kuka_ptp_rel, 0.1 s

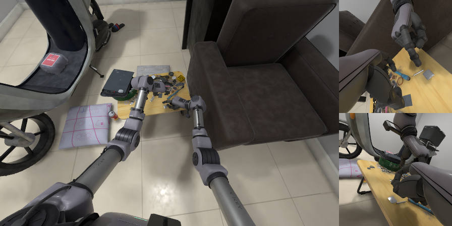R joints 38 -15 48 51 -69 -65, 585 83 68, -8 49 -87, 43 81 41, 0, tips 33 78 94, 26 110 122, 5 40 64, -11 37 59, -27 36 54. L joints 39 -1 63 35 -76 -72, 664 164 100, 22 0 -98, -37 92 -9, 24, tips 15 -19 108, 23 -74 109, 5 -44 74, -11 -40 66, -27 -38 59. Torso joints 14. Base. Camera 219 12 804, 40 8 -91, 21 -98 0

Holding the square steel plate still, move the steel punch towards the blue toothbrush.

END
